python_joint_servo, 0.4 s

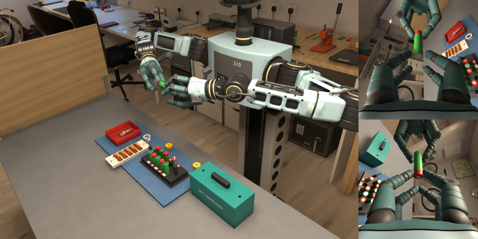R joints 112 70 -97 132 108 -18 20, 449 -39 333, 44 87 -23, 45 0 89, 12, tips 19 -14 130, 19 14 131, -19 6 128, -19 -5 128. L joints 103 71 -89 133 101 -18 26, 449 41 331, 46 -87 -20, -46 -3 -89, 24, tips 19 20 131, 19 -20 131, -19 -20 131, -19 19 130. Torso joints 670. Base. Camera 916 725 753, -49 -68 -53, -78 62 -8
right.servo_j([1.951, 1.224, -1.693, 2.300, 1.891, -0.317, 0.345])
right.gripper.move(0.012)
right.move_thumb(0.019, -0.014, 0.130)
right.move_index(0.019, 0.014, 0.131)
right.move_middle(-0.019, 0.006, 0.128)
right.move_ring(-0.019, -0.005, 0.128)
left.servo_j([1.804, 1.239, -1.559, 2.318, 1.763, -0.323, 0.452])
left.gripper.move(0.024)
left.move_thumb(0.019, 0.020, 0.131)
left.move_index(0.019, -0.020, 0.131)
left.move_middle(-0.019, -0.020, 0.131)
left.move_ring(-0.019, 0.019, 0.130)
torso.move(0.670)
base.move(0.000, 0.000, 0.000)

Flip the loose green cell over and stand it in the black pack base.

right.servo_j([1.951, 1.223, -1.693, 2.299, 1.893, -0.317, 0.345])
right.gripper.move(0.000)
right.move_thumb(0.019, 0.000, 0.124)
right.move_index(0.019, -0.011, 0.118)
right.move_middle(-0.019, -0.010, 0.119)
right.move_ring(-0.019, 0.010, 0.120)
left.servo_j([1.804, 1.239, -1.559, 2.317, 1.764, -0.323, 0.450])
left.gripper.move(0.013)
left.move_thumb(0.019, 0.014, 0.131)
left.move_index(0.019, -0.013, 0.131)
left.move_middle(-0.019, -0.014, 0.131)
left.move_ring(-0.019, 0.015, 0.131)
